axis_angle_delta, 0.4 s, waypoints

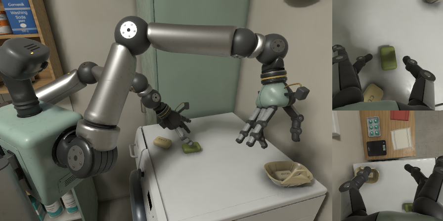R 324 -681 245, -30 -29 -91, -70 71 0, 79, tips 0 -49 145, 23 103 129, 0 48 147, -23 102 130. L 453 -364 73, 33 -54 -77, -85 -52 0, 72, tips 0 46 145, 23 -97 134, 0 -44 147, -23 -98 133. Camera -184 -647 550, 76 47 -45, 51 -86 -3

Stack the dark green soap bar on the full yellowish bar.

right position: 0.0 0.0 0.0; gripper: 7.9; thumb: 0.0 0.0 0.0; index: 0.0 0.0 0.0; middle: 0.0 0.0 0.0; ring: 0.0 0.0 0.0
left position: -0.1 -0.6 -4.8; rotation: 0.17 0.15 0.97 0.7; thumb: 0.0 0.0 0.0; index: 0.0 -0.5 -0.5; middle: 0.0 0.0 0.0; ring: 0.0 -0.4 -0.4
